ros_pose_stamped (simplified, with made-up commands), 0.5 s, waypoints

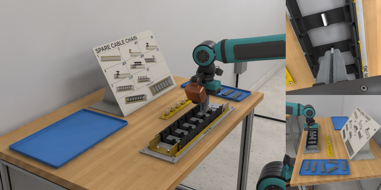R 342 113 898, 0 0 -100, -97 -24 0, 3. Camera -521 1189 1504, 70 -61 -37, -67 -75 -2
pose: {position: {x: 0.3422, y: 0.1129, z: 0.8981}, orientation: {x: 0.788, y: -0.615, z: 0.001, w: 0.000}}
gripper: {position: 0.0029}

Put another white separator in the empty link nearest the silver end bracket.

pose: {position: {x: 0.3429, y: 0.1136, z: 0.8907}, orientation: {x: 0.791, y: -0.612, z: 0.001, w: 0.000}}
gripper: {position: 0.0000}
